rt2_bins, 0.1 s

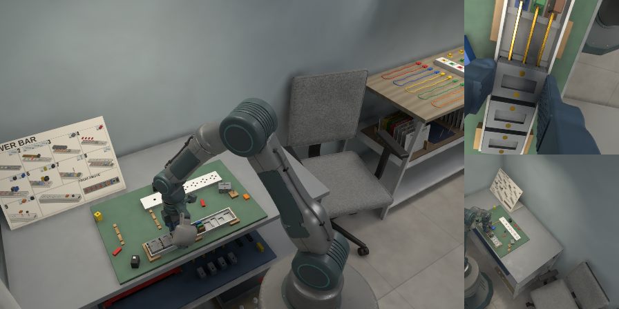R 433 205 848, -12 1 -99, -99 10 13, 47. Base. Camera -285 532 1862, 62 -46 -64, -59 -81 1

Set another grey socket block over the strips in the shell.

0 128 128 128 129 128 128 145 128 128 128
